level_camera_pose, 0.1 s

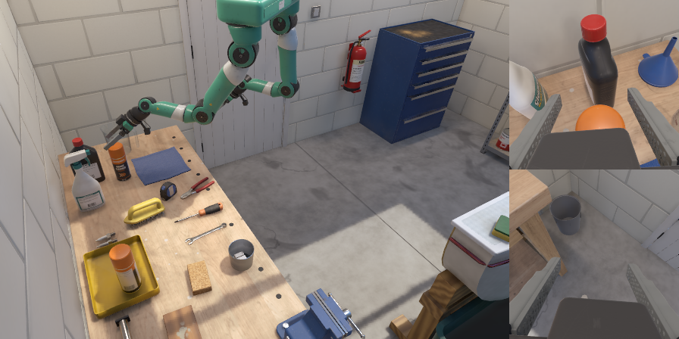R -194 939 1750, -60 75 27, 41 0 91, 80. L -620 833 1253, -77 61 -19, -23 0 97, 80. Base. Camera 1038, 0 62 79, 100 0 0
R452735688440575527541500591080 L345708563423561481477500597080 B500500500

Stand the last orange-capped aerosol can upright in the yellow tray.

R452735687 L345708563423561482477500597080 B503494497
